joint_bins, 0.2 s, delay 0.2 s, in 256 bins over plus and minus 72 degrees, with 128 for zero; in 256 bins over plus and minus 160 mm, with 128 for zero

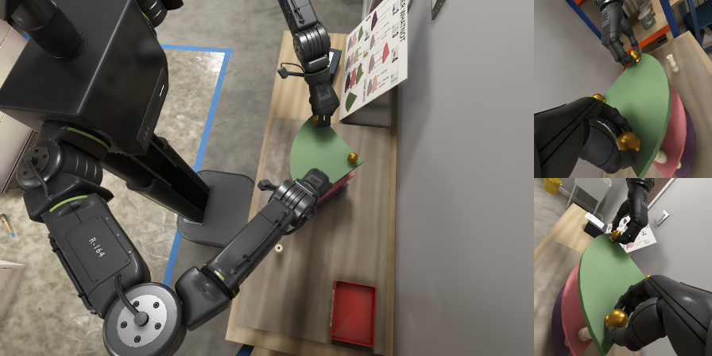R joints 97 44 -115 105 91 -34 -2, 508 -93 262, 0 -2 -100, 47 88 -2, 19, tips 14 22 104, 20 55 105, 5 54 105, -8 34 50, -18 33 45. L joints 96 48 -114 107 86 -35 3, 505 117 263, 0 2 -100, -54 84 2, 20, tips 12 -22 104, 21 -54 105, 5 -55 105, -8 -33 50, -18 -33 45. Torso joints 925. Base. Camera 491 -308 941, -14 32 -94, 98 17 -8

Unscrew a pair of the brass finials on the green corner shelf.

123 117 135 108 139 98 85 15 127 128 128 128 128 128 128 129 128 128 129 127 128 129 128 123 120 133 131 114 96 175 15 128 127 128 128 128 128 128 128 128 127 127 128 128 127 128 129 128 128 128
